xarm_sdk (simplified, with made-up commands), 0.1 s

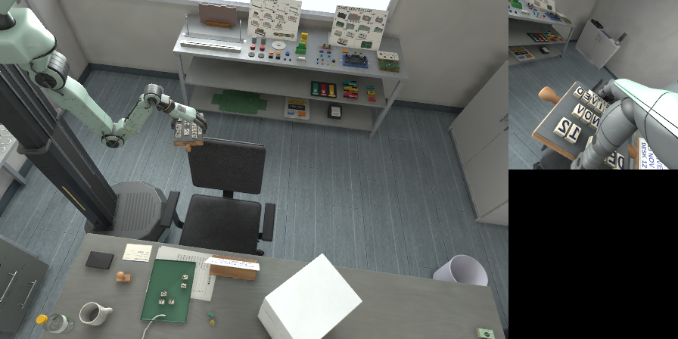R 543 42 333, 0 0 -100, 100 0 0, 115, tips 19 -21 143, 27 131 145, 5 131 147, -16 131 144. Base. Camera 735 -978 1500, 8 54 -84, 100 -7 5
arm.set_servo_cartesian([542.8, 41.7, 332.9, -179.9, 0.2, 90.0])
arm.set_gripper_position(850)
arm.move_thumb(19.5, -20.6, 143.4)
arm.move_index(27.2, 130.8, 145.5)
arm.move_middle(4.8, 130.7, 147.3)
arm.move_ring(-16.1, 130.8, 143.6)
base.move(0.0, 0.0, 0.0)

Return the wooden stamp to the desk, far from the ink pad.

arm.set_servo_cartesian([541.7, 41.2, 336.4, -179.9, 0.3, 90.0])
arm.move_thumb(16.3, 0.2, 147.1)
arm.move_index(27.3, 111.0, 150.7)
arm.move_middle(5.2, 119.4, 148.7)
arm.move_ring(-14.9, 124.6, 145.3)
base.move(-6.8, -0.3, 6.4)
